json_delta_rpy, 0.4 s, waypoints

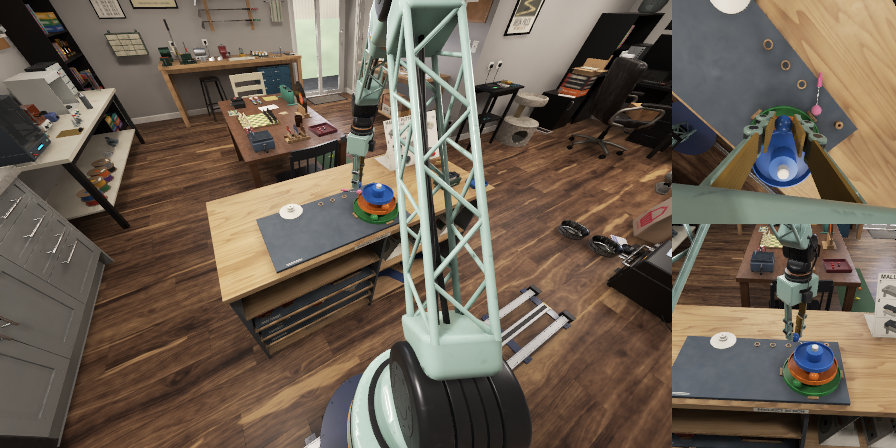R 807 -335 165, 1 0 -100, 64 -77 1, 34. Camera 52 172 773, 63 -33 -70, -46 -89 0

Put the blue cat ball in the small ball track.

{"arm": {"position": {"x": -79.3, "y": -79.4, "z": 56.6}, "rotation": {"roll": -0.1, "pitch": 1.0, "yaw": -0.1}, "grip": 0.12}}
